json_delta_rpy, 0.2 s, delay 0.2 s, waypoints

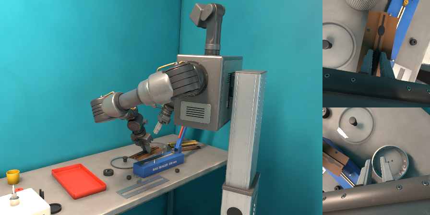R 471 -346 169, 36 27 -89, 60 -80 0, 20. L 421 -145 120, -6 -51 -86, -99 12 0, 17. Base. Camera -288 1141 656, 43 -88 -20, -89 -45 4

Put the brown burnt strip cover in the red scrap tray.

{"right": {"position": {"x": 0.4, "y": 0.1, "z": -0.2}}, "left": {"position": {"x": 72.0, "y": 96.7, "z": -12.3}, "rotation": {"roll": -0.3, "pitch": 0.3, "yaw": 23.0}, "grip": 0.11}}
